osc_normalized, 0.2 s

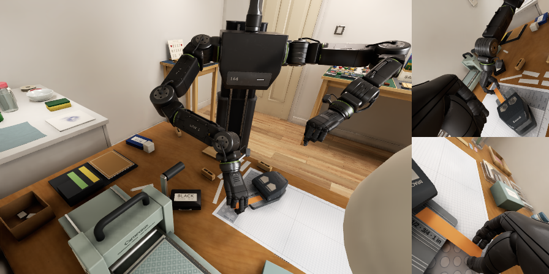R 590 -83 19, 1 -3 -100, 94 34 0, 19, tips 13 23 105, 20 54 105, 6 55 105, -8 34 54, -18 33 49. L 489 132 193, 8 -18 -98, -40 89 -20, 0, tips 18 -37 68, 14 -40 105, 5 -37 63, -9 -34 56, -19 -32 50. Base. Camera 999 -198 520, -85 2 -53, 0 100 4

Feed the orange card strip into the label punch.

[-0.028, 0.058, -0.005, 0.017, 0.005, 0.000, 0.91, 0.000, 0.000, 0.000, 0.000, 0.000, 0.000, 0.000, 0.000, 0.000, 0.000, 0.000, 0.000, 0.000, 0.000, 0.000, 0.045, -0.163, -0.188, -0.002, 0.006, -0.015, 1.00, 0.000, 0.000, 0.000, 0.000, 0.000, 0.000, 0.000, 0.000, 0.000, 0.000, 0.000, 0.000, 0.000, 0.000, 0.000, 0.000, 0.000, 0.000]
